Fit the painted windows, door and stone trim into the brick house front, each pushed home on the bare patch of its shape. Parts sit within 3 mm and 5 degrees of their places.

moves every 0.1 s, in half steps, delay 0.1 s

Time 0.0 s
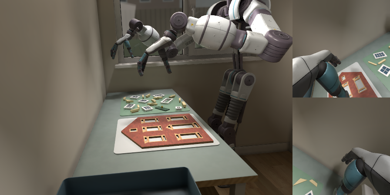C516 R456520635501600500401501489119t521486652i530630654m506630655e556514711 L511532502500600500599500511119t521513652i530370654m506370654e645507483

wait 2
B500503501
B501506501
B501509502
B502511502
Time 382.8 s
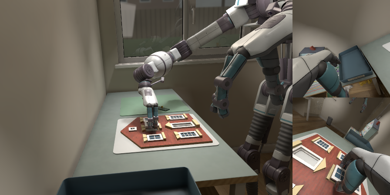C516 R503591476500600499509499400051t521523653i530594655m506594655e560513593 L549528347498600500596502529119t521513652i530370654m506370654e685506353

hold
hold
Rt500513498
R500500502
hold
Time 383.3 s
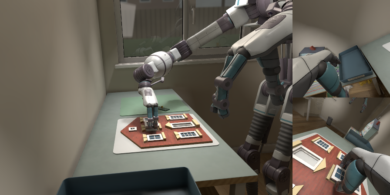C516 R503591476500600499509499400051t521523653i530594655m506594655e560513593 L549528346498600500596502529119t521513652i530370654m506370654e685506353

hold
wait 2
R500504500
R500506500
R500510500
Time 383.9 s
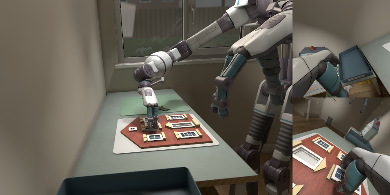C516 R503591476500600499509499400051t521523653i530594655m506594655e560513593 L549528346498600500596502529119t521513652i530370654m506370654e685506353

R500512500
R500512500
R500510500
R498506500
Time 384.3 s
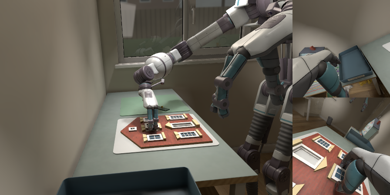C516 R504593476501600499509499400051t521523653i530594655m506594655e560514592 L549528346498600500596502529119t521513652i530370654m506370654e685506353

R500506500
hold
hold
hold
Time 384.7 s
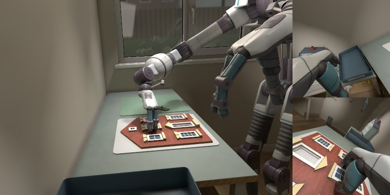C516 R504594476500600499509499400051t521523653i530594655m506594655e560514592 L549528346498600500596502529119t521513652i530370654m506370654e685506353

Rt500506499i500496499m500497499
R500500502t501500500i500499500m500499500
Rt500499500i500501500m500501500
Rm500501500
Rt500499500i500501500m500501500
R500498500i500501500m500501500
R500490500t500495500i500505500m500505500
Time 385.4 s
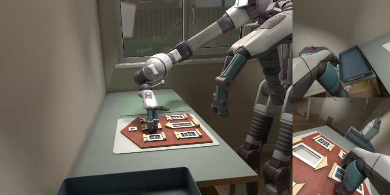C516 R504594476500600499509499400055t521521653i530596655m506596655e560514592 L549528346498600500596502529119t521513652i530370654m506370654e685506353

R500482500t500501500i500499500m500498500
R500484500t500505500i500499500m500494500
R500492500t500508500i500499500m500489500
Rt500505500i500501500m500495500
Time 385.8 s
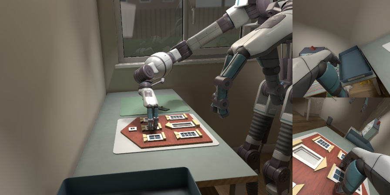C516 R504591476500600499509499400055t521521653i530597655m506595655e560513593 L549528346498600500596502529119t521513652i530370654m506370654e685506353

Rt500504500m500495500
Rt500503500
R500502500t500503500
R500506500t500501500i500497500
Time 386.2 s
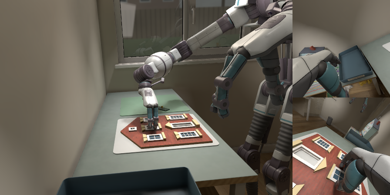C516 R504591476500600499509499400046t521527653i530598655m506588655e560513593 L549528346498600500596502529119t521513652i530370654m506370654e685506353

R500508500t501506499i500493499m500497499e497496497
R500506500t500501500i500497500m499500500
R498500500i500496500
R500490500i500496500m500501500
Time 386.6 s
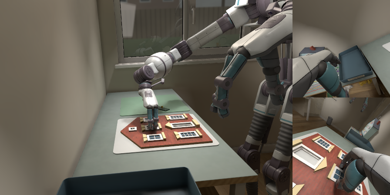C516 R503592476500600499509499400038t522531653i530593654m506586654e560513593 L549528346497600500596502529119t521513652i530370654m506370654e685506353

R500478500i500495500
R500478500t500501500i500499500
Rt500507499i500497499m500498499
Rt500499500i500499500m500501500
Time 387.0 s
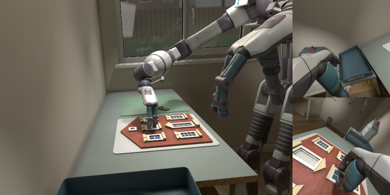C516 R503589476500600499509499400038t521529653i530589655m506586654e559512594 L549528346497600500596502529119t521513652i530370654m506370654e685506353

Rt500499500i500498500m500501500
hold
Rt500494502i499505502m500496498
Rt500483503i497517503m501480484
Rt500469501i494533500m502469462
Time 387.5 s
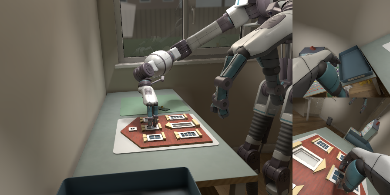C516 R504589476500600499509499400038t521529653i530588655m506586654e559512593 L549528346498600500596502529119t521513652i530370654m506370654e685506353

Rt500466498i493534497m502473452
Rt501476497i495521496m502488462
Rt500485497i497511497m501498477
Rt500493498m500500489
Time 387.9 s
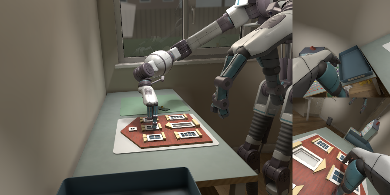C516 R504589476500600499509499400076t521493654i523625654m508554604e559512593 L549528346498600500596502529119t521513652i530370654m506370654e685506353

Rm500500494
hold
hold
R502492508500498500500
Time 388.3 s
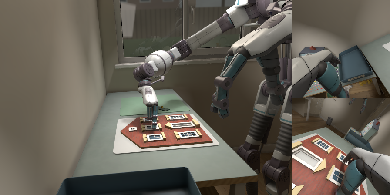C516 R504589476500600499509499400085t521487652i522629653m508554593e559512593 L549528346498600500596502529119t521513652i530370654m506370654e685506353

R504484520500496500500t500507502i500498501
R510486547500490500500t500510502i500495502
R516496574500482498500t500513501i500492502
R522502598500476498500t500512500i500490501
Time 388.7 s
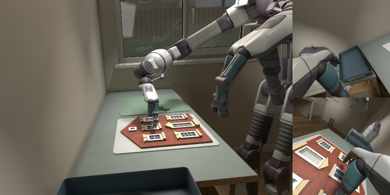C516 R505587482500600500514500401076t521494654i522626654m508554593e560510597 L549528346498600500596502529119t521513652i530370654m506370654e685506353

R524500609502474500500t500509500i500491500e522484573
R526498615502472500500t500509500i500493499e523478575
R528500615502472498500t500510500i500493499e526480570
R528502615500472498500t500511500i500491500e529482565
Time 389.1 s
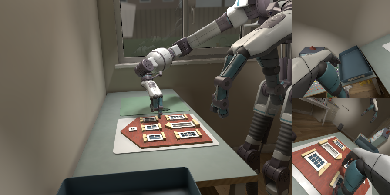C516 R510587504500600500532500405057t521507654i522613655m508554593e565508612 L549528347498600500596502529119t521513652i530370654m506370654e685506353

R526500615500470498500t500510500i500490500e528478563
R526500615502470498500t500509500i500489500
R528502615502472498500t500509500i500489500
R525502613502472500500t500508500i500489500
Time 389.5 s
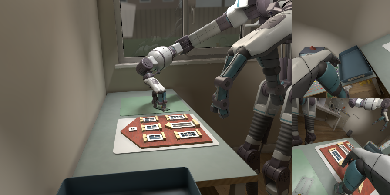C516 R516587527500600499550499414038t521519654i522600655m508554593e571504625 L549528347498600500596502529119t521513652i530370654m506370654e685506353

R525500611502472500500t500508500i500489500
R524504599502474498500t500509500i501489500e522474542
R518506582502480498500t500510500i501489500
R512510553502488498500t500510500i501494500
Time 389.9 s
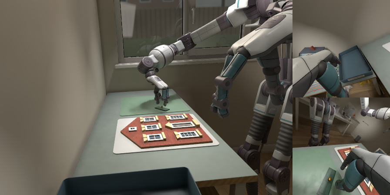C516 R521587549500600499565499424021t521529654i522587655m508554593e578499636 L549528347498600500596502529119t521513652i530370654m506370654e685506353

R506512527502494500500t500504500i500494500
R502510510502496500500i500499500
Rt500503499i500494499m500500499
Rt500502500i500498500m500501500
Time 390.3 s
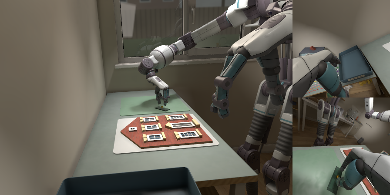C516 R522589554501600500569499427012t521535654i523581655m508554593e579498639 L549528346498600500596502529119t521513652i530370654m506370654e685506353

Rt500504499i500496499
Rt501508498i501493498m500500497
Rt500499500i500501500m500500501
Rt500498501
Rm500500502
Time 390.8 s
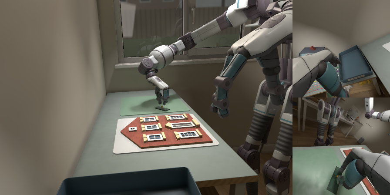C516 R522589554501600500569500427003t522541652i524574653m509554591e579498639 L549528346498600500596502529119t521513652i530370654m506370654e685506353

hold
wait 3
R500498500
hold
hold
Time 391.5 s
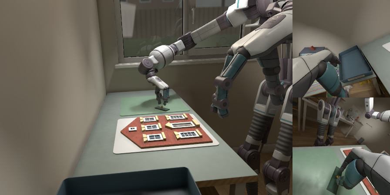C516 R522589554501600500569500427009t522538654i523579655m509555593e579498639 L549528346498600500596502529119t521513652i530370654m506370654e685506353

hold
R500506502
R498512502
R498518500
R500520500t500504499i500499500
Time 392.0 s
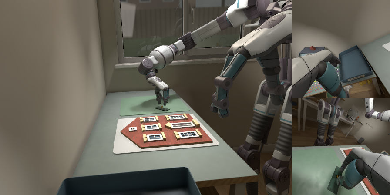C516 R522590554501600500569500427009t522538654i523579655m509555593e579498639 L549528346498600500596502529119t521513652i530370654m506370654e685506353

R500520500t500507499i500496500
R500514500t500506500
R500506500i501496500
R500504500t500503500i501496500
